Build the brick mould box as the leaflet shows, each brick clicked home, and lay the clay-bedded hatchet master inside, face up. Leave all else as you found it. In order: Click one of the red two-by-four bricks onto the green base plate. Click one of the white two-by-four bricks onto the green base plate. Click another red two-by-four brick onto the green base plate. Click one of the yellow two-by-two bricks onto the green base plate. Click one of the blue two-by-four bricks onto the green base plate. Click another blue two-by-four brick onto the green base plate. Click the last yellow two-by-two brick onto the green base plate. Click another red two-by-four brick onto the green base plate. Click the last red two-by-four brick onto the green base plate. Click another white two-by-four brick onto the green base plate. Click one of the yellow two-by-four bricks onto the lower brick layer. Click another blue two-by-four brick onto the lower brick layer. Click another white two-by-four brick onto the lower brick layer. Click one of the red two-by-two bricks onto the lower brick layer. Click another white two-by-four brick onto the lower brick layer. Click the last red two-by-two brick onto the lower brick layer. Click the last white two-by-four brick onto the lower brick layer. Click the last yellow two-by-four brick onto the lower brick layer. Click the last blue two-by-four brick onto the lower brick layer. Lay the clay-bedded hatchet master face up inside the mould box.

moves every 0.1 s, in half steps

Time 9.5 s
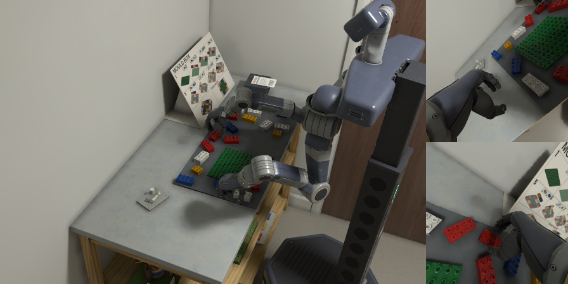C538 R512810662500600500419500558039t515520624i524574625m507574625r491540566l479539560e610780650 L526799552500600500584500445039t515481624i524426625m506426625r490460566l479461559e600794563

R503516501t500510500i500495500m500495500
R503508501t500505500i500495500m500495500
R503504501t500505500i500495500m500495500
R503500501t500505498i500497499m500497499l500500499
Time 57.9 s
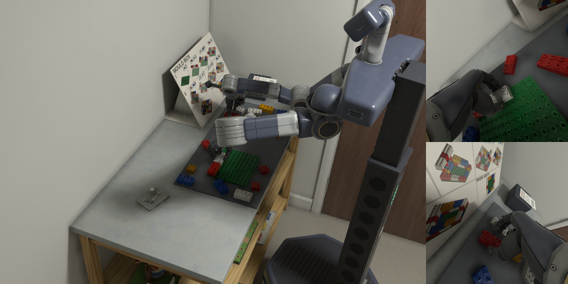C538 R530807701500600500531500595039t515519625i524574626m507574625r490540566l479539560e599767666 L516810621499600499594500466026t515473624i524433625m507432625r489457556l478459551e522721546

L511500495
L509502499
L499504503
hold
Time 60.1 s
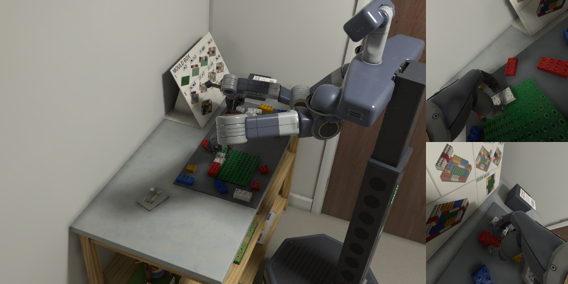C538 R530807701500600500531500595039t515519625i524574626m507574625r490540566l479539560e599767666 L516805621500600500593500463037t514480625i523427625m507427625r490458557l478459552e522718544

Lt501502500m500498500r500500504l500501503
Lr500501503l501502505
Lt501494500i500505500m499505500r501502506l501501505
Ll501501504
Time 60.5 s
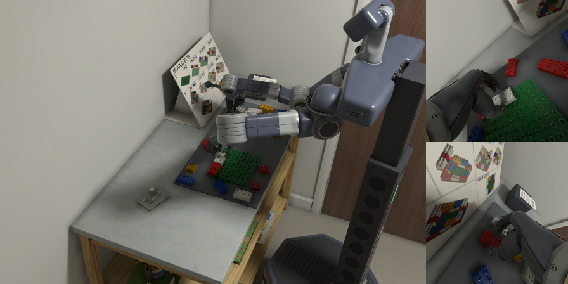C538 R530807701500600500531500595039t515519625i524574626m507574625r490540566l479539560e599767666 L517805621500600500593500463034t515478625i524429626m506429625r490459564l478461558e522717544

Lt500494500i500505500m500505500
Lt500495500i500505500m500505500
Lt500495500i500505500m500505500
Lt500495500i500506500m500505500
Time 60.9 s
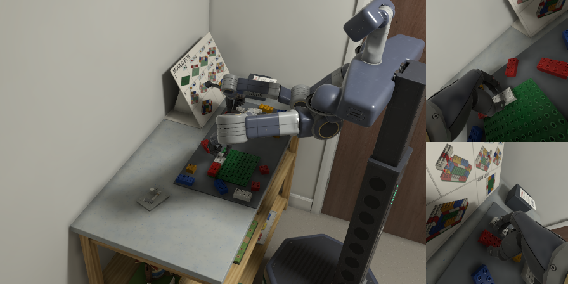C538 R530807701500600500531500595039t515519625i524574626m507574625r490540566l479539560e599767666 L517805621500600500593500463021t516471625i524435626m506435625r491460566l479461559e522717544

Lt499495500i500506500m500505500
Lt499495500i500506500m500505500
Lt500495500i500506500m500506500
Lt500495500i500506500m500506500
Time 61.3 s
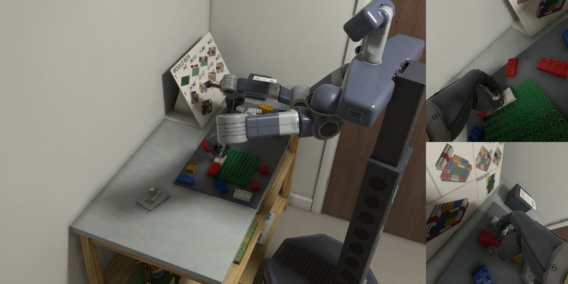C538 R530807701500600500531500595039t515519625i524574626m507574625r490540566l479539560e599767666 L517805621500600500593500463008t515465625i524443626m506442626r491460566l479461559e522717544

Lt500495500i500506500m500506500
Lt500494500i500506500m500506500
L503500501t500494500
L503504501t500495499i499504499m500503499
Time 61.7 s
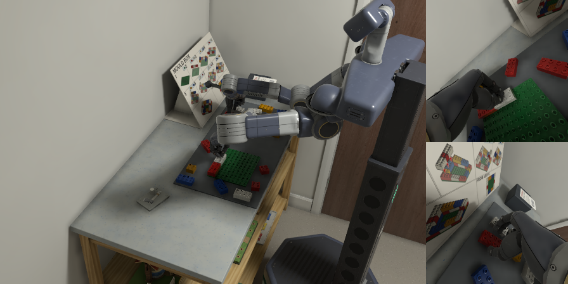C538 R530807701500600500531500595039t515519625i524574626m507574625r490540566l479539560e599767666 L517805621500600500593500463000t515459625i524449626m506448626r491460566l479461559e522717544

L502510499t501488496i498506497m500506497r500500498l500500499
L502516499t502483493i498508496m499509495r500500497l501500497
L504522499t503480491i498510496m499510495
L506530498t504472486i496513494m498513493r499500497l501499497
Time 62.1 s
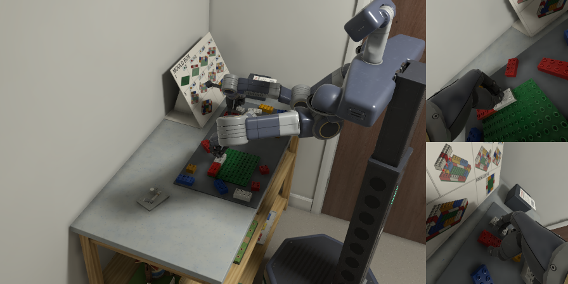C538 R530807701500600500531500595039t515519625i524574626m507574625r490540566l479539560e599767666 L516806621499600501593502463000t514457624i523453624m506451624r491460563l479461557e522719544

L508534497t504472486m499512493r499500497l501500497
Lt504477490i499509496m498509495r500500497l500500498
L506534491t506472487i501511495m498511494r500499497l500500498
Lt507471486r500499497l500499498
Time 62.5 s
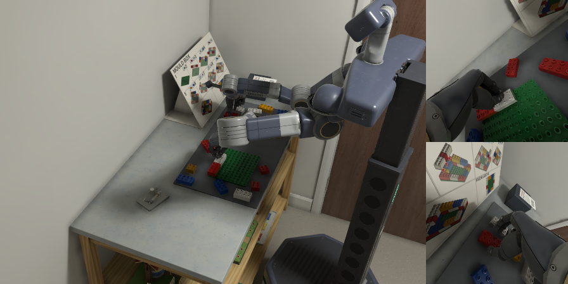C538 R530807701500600500531500595039t515519625i524574626m507574625r490540566l479539560e599767666 L515807621498600501593502464000t514457624i523457623m505453623r490459559l479461554e522720543

L513532498t505473487i497506497l500499498
L514528500t503479490i497503498m499507496r500499498
R500506500 L506510498t503479491i498503498l500499499e498496508
R501512497 L498492497i499505498r500499500l500499500e499478503
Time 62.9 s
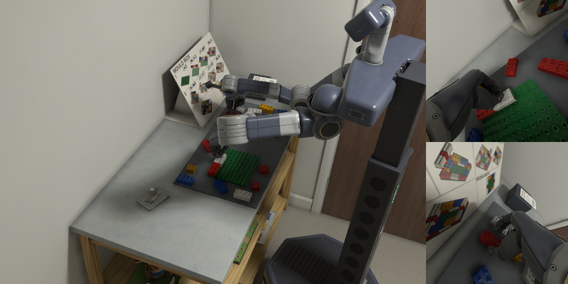C538 R530808701500600500531500595039t515519625i524574626m507574625r490540566l479539560e599767666 L516807621500600500593500463000t514457624i523454624m505452624r490458557l478459552e522719544

R501516497 L496484498499508498500t503489495i500498500m500500498r500500502l500500501
R503518498 L501482497500512500500t501510501i502484503m501489501r500501503l501501505
R506512498 L503488498500510500500t501522501i502475502m501478501r500502507l500501504e507522474
Lt501521502i501481501m501482502e512562463
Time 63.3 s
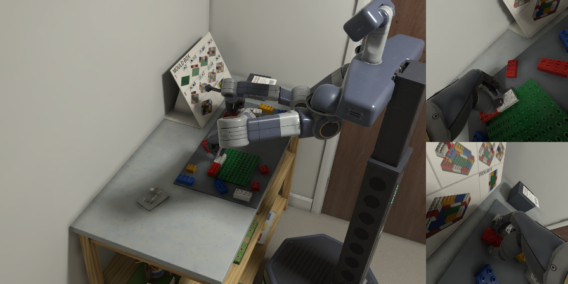C538 R530812701500600500531500595039t515519625i524574626m507574625r490540566l479539560e600768666 L515804621501600500590499457020t515469624i525433627m506435625r490460562l478460556e523718540

Lt500516501i499489499m500486501r500500504l500500502e517582465
Lt500507500i499496499m500494500r500500502e522586468
Lr500500502l500500502e528588474
Le532586479
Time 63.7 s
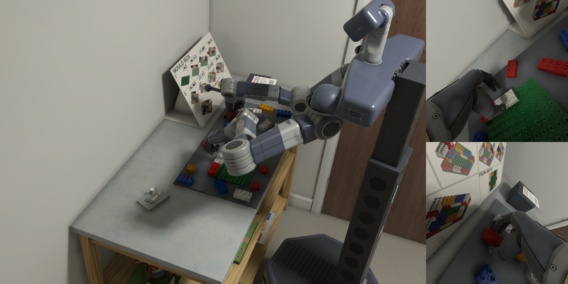C538 R530812701500600500531500595039t515519625i524574626m507574625r490540566l479539560e600768666 L515804621501600500590499457038t515479625i524427626m506426625r490460566l478460558e528736532

Le536586486
Ll501501501e541586492
Le543582500
Le548580504
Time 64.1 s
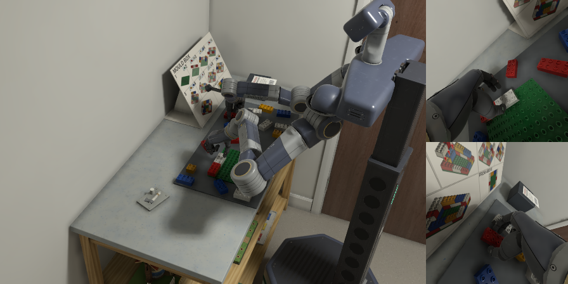C538 R530812701500600500531500595039t515519625i524574626m507574625r490540566l479539560e600768666 L515804621501600500590499457038t515480625i524426626m506426625r490460566l479461559e537755530

L503498501e551576512
Le553572518
Le554570524
Le558564529
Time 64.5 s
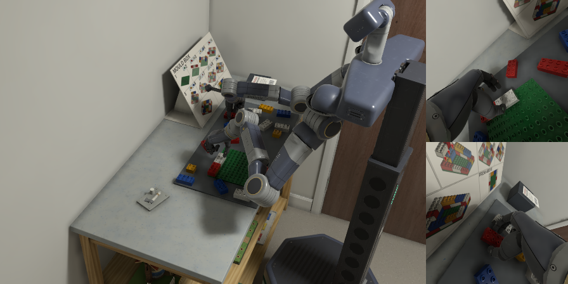C538 R530812701500600500531500595039t515519625i524574626m507574625r490540566l479539560e600768666 L515804621501600500590499457038t515480625i524426626m506426625r490460566l479461559e549771533

L503500501499500503500e558558533
L503500501e556552537
Le555548540
L503498501e555540543
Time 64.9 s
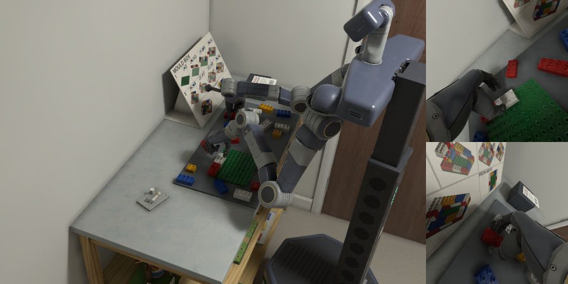C538 R530812701500600500531500595039t515519625i524574626m507574625r490540566l479539560e600768666 L515804621500600500590500457038t515480625i524426626m506426625r490460566l479461559e562783541

Le550534543
Le546528544
Le541522540
Rt500505500i500494500m500496501 L499496498500506500500e528512527
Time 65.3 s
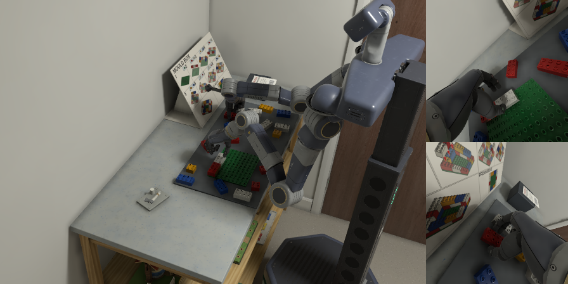C538 R530812701500600500531500595039t515520625i524573626m507574625r490540566l479539560e600768666 L515804621500600500590500457038t515480625i524426626m506426625r490460566l479461559e574790550

R502504499 L492490496500520500500
R502506499t500505500i500494500m500495500 L484486491500532500500
Rt500505500i500494500m500494500 L479486487500536500500
Rt499500500i500499500m500494500 L479490487500536500500
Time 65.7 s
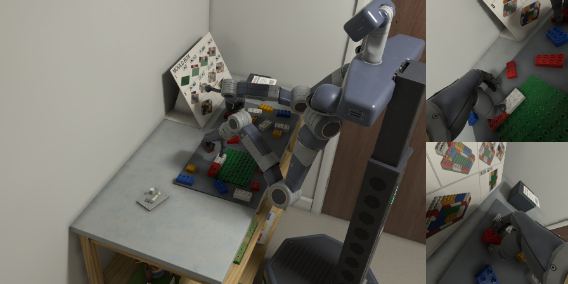C538 R530812701500600500531500595029t515524625i524567626m507568626r490540566l479539560e600767666 L511801619500600499577500436038t515480625i524426626m506426625r490460566l479461559e572789549

Rt500505499i499496499m500497499 L479494487500536500500
R502490499t501517495i498491497m499493496r500500497l500500498 L477496487501536502500
R503470498t503528491i498486496m499489495 L477496487503536501500
R502452496500494500500t503530489i498485495m499487494r500500497l501500497 L477496487500538500500
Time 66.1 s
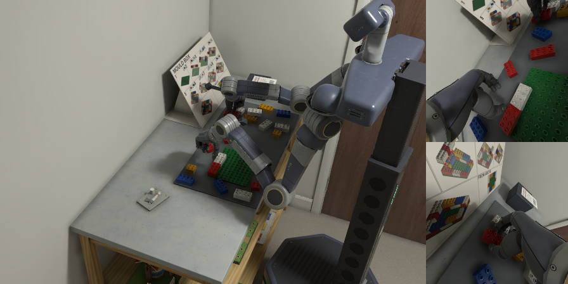C538 R530808700500600500530500595026t515526624i524567626m506567625r490540564l479539558e600767666 L505801616500600500556500417038t515480625i524426626m506426625r490460566l479461559e567786545

R502444489500480500500t503530489i498484495m500486495r500500497 L477498487500538500500
R501448476500470500500r500500497l501501497 L480498487500536500500
R500464460500466500500r500500497 L480498487500536500500
R498478446500464500500r500500497l500500498 L478498488500536500500
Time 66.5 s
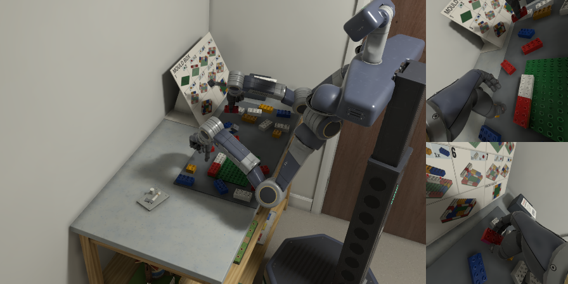C538 R529799693500600500507500600026t515526624i524567626m507567625r490540560l479540555e602770666 L500801613500600500531500405038t515480625i524426626m506426625r490460566l479461559e559781541

R496488440500462500500l500500498e515516497 L478500488500536500500
R496496440500462500500r500501497l500500498 L478500488500538500500
R497500442499462498500 L479500487500538500500
R496498440500462500500l500501498 L480502487500536500500
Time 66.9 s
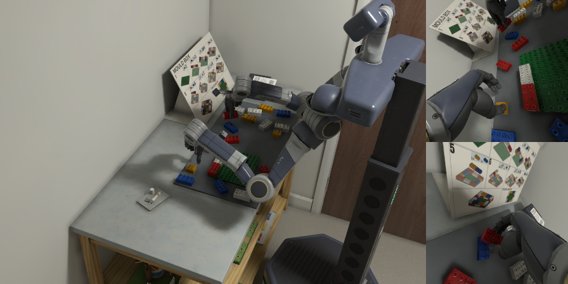C538 R527798680501600500478500597026t515526624i524567626m507567625r491541557l479540552e606774665 L494801610500600500502500400038t515480625i524426626m506426625r490460566l479461559e550775540

R495498438500462500500 L478504488501536502500
R495498438500462500500r499501499 L478506488501536502500e460464505
R496498440498464501500 L482508488500536500500
R498500439498464501500 L486510490500532500500
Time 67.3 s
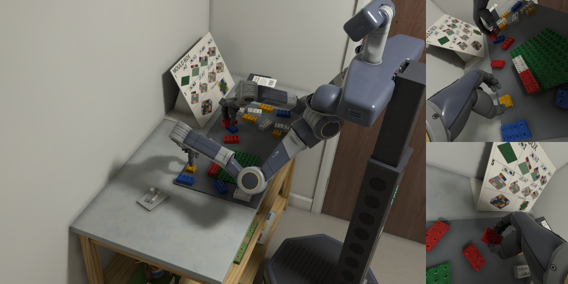C538 R526798666500600500451500587026t515526624i524567626m507567625r490542556l478541551e609777662 L489803608500600500475500403038t515480625i524426626m506426625r490460566l479461559e542768541

R496500440500462500500 L491512494498524501500
R496498440500462500500 L496512498498516501500
R496498440498464501500 L500512500
R496500440498464501500 L503510501
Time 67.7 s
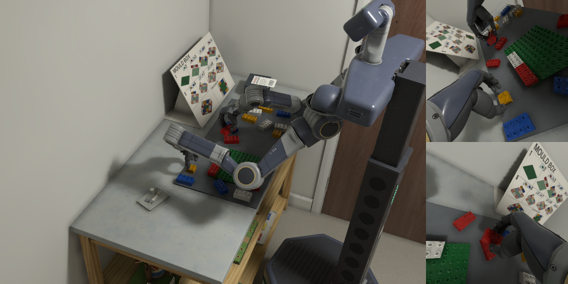C538 R524798652500600500428500569026t515526624i524567626m507567625r490542556l478541551e611778661 L488806607500600500465500406038t515480625i524426626m506426625r490460566l479461559e539765544

R498500439500462500500 L504508499
R496502440500462500500 L503504501
R496506443500464500500 L503502501
R498512451500468500500
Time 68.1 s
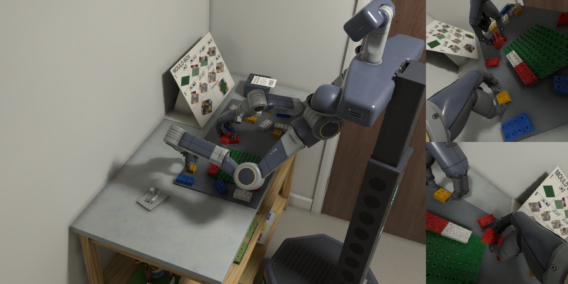C538 R523799639500600501411500546026t515526624i524567626m507567625r490542556l478541551e611779659 L488807607500600500465500406038t515480625i524426626m506426625r490460566l479461559e539766544

R500518467498474501500
R501518483498484501500
R503516493
R502512499500498500500
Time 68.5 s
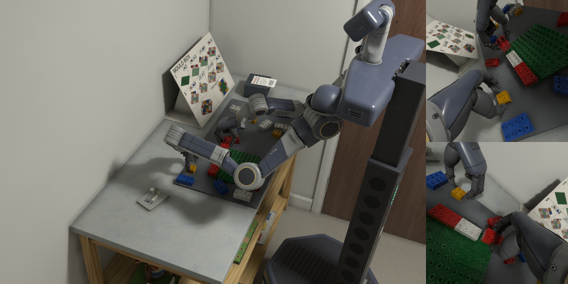C538 R522803636500600500407500537026t515526624i524567626m507567625r490542556l478541551e613780659 L488807607500600500466500406038t515480625i524426626m506426625r490460566l479461559e540766544

R503506501
R503502501
hold
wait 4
L504498502
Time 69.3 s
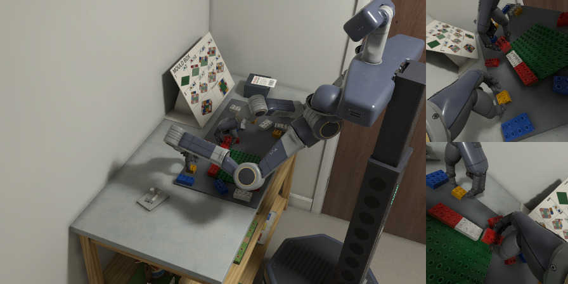C538 R522804635500600500407500537026t515526624i524567626m507567625r490542556l478541551e613781659 L488807607500600500466500406038t515480625i524426626m506426625r490460566l479461559e540766544

hold
hold
hold
R503504501497504502500
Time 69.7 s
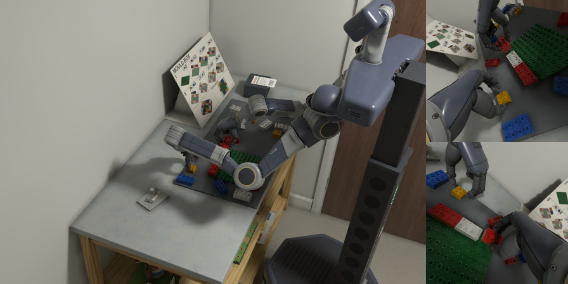C538 R522804635500600500407500537026t515526624i524567626m507567625r490542556l478541551e613781659 L488807607500600500465500406038t515480625i524426626m506426625r490460566l479461559e540766544

R503510501495506503500
R504516499
R503518501500502500500
R502518499
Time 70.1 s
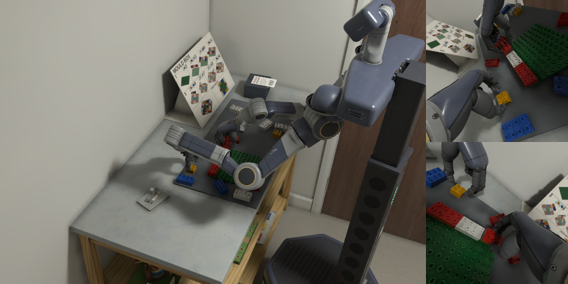C538 R522808635499600498408500540026t515526624i524567626m507567625r490542556l478541551e615782659 L488807607500600500466500406038t515480625i524426626m506426625r490460566l479461559e540766544

R502514496
R502510496
R501506497
R497504502
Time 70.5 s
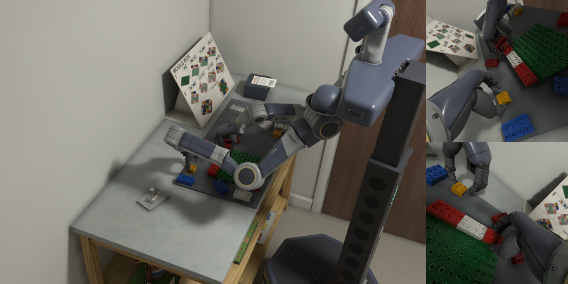C538 R522810635499600498408500540026t515526624i524566626m507567625r490542556l478541551e615782658 L488807607500600500466500406038t515480625i524426626m506426625r490460566l479461559e540766544

R497502502t505529490m498485494r500501499l500501500
R506502498
R514500496
R509502499
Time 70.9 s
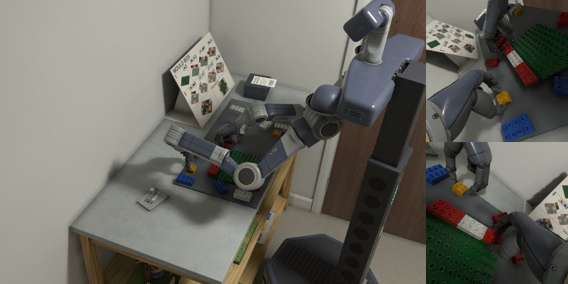C538 R523810634499600498408500540026t516526624i523567626m505567625r490543556l478542551e616782658 L488807607500600500466500406038t515480625i524426626m506426625r490460566l479461559e540766544

R499504503
R498504504
hold
hold
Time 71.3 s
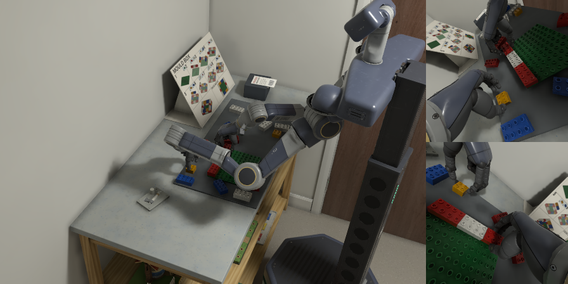C538 R522810635499600498408500539026t515526624i523566625m505566625r490543556l478542551e615782658 L488807607500600500466500406038t515480625i524426626m506426625r490460566l479461559e540766544

hold
R501510502
R503518501
R504524502t503530489m500487495
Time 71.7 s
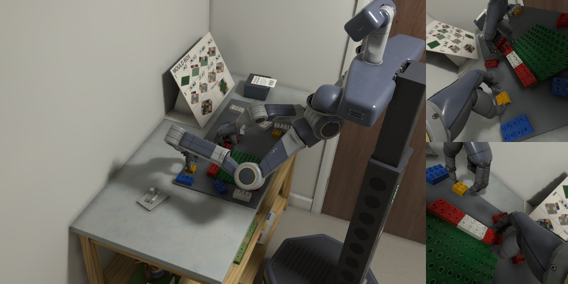C538 R522811635498600498408499539025t515526624i523566625m505566625r490543556l478542551e615782658 L488807607500600500465500406038t515480625i524426626m506426625r490460566l479461559e539766544

R504530502
hold
hold
R504510502t502523493i499488496m500490496
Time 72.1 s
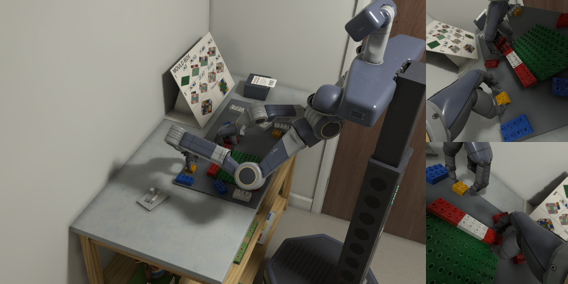C538 R522811635498600498408499540026t515525624i523566625m506566625r490543556l478542551e616782658 L488807607500600500465500406038t515480625i524426626m506426625r490460566l479461559e539766544

R504498502t501508498i500496499m500497499
R503496501t500499500i500501500m500501500
R504492499t500498500i499502500m500502500
R507474500501498502500t500498500i500503500m500503500e491494508
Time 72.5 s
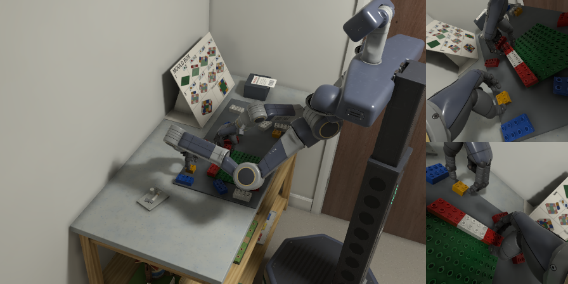C538 R522810635500600498408500540031t515523624i523568625m506569625r490543556l478542551e615782658 L488807607500600500465500406038t515480625i524426626m506426625r490460566l479461559e539766544

R507460500503498501500t500497500i500504500m500504500
R504470502t500496500i500505500m500504500r500500503l501498503
R503490501t500498500m500503500r500499503l500499503
Ri500502500m500502500r500498507l501498505
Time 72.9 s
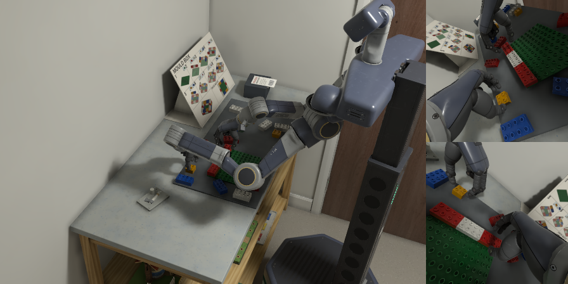C538 R523805635500600500408500539038t515520624i523573625m506573625r490542559l478541554e613781659 L488807607500600500466500406038t515480625i524426626m506426625r490460566l479461559e539766544

Rt500505500i500495500m500496500r500498508l501498506
R503498501
Rt500505500i500495500m500496500l500500503
Rt500504500i500495500m500496500
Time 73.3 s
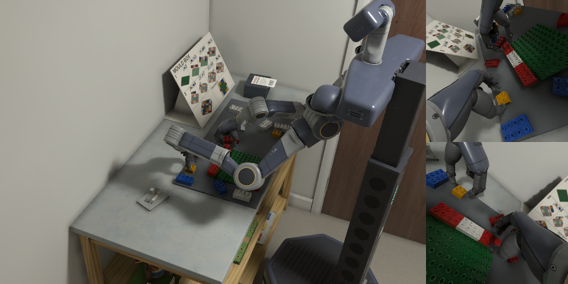C538 R523805635500600500408500539028t515525624i523568625m506568625r490540566l479539560e613781659 L488807607500600500466500406038t515480625i524426626m506426625r490460566l479461559e539766544

Rt500503500i500495500m500496500
Rt500503500i500495500m500496500
Rt500504500i500495500m500496500
Ri500495500m500496500
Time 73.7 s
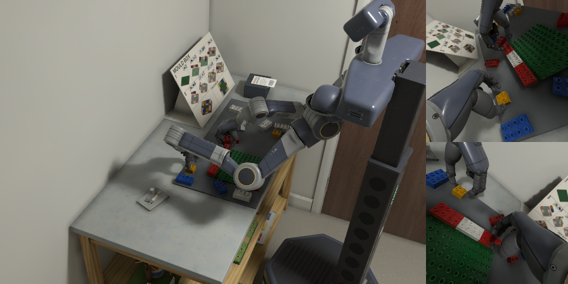C538 R523805635500600500408500539017t515530624i523560626m506562625r490540566l479539560e613781659 L488807607500600500466500406038t515480625i524426626m506426625r490460566l479461559e539766544

Rt500504500i500494500m500496500
Rt500504500i500494500m500496500
Rt500504500i500494500m500496500
Rt499504500i500494499m500496500
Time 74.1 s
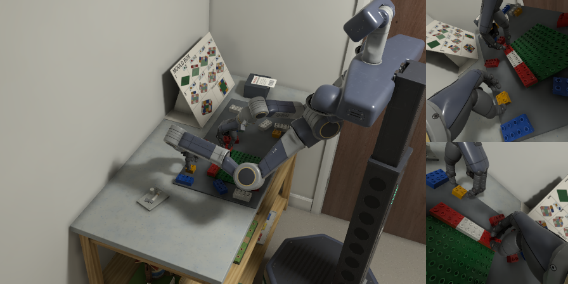C538 R523805635500600500408500539007t516534624i524554626m506558625r490540566l479539560e613781659 L488807607500600500466500406038t515480625i524426626m506426625r490460566l479461559e539766544

Rt499504500m500495500
Rt500504500m500495500
Rt500504500i500499500m500495500
Rt500504500m500496500
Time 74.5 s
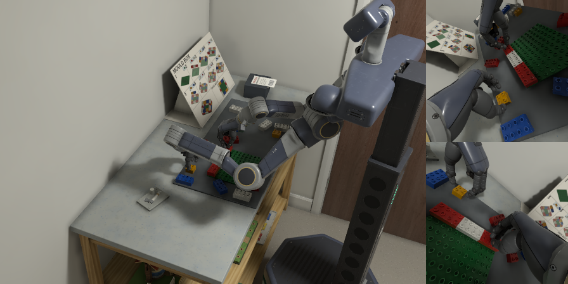C538 R523805635500600500408500539000t515539624i524551625m506552625r490540566l479539560e613781659 L488807607500600500466500406038t515480625i524426626m506426625r490460566l479461559e539766544

R503500501t500504500
R503504501t500501500m500499500
R503510501t501508497i499496499m500496498r500500499l500500499
R503516501t502518492i498491496m499491495r500500497l501500497
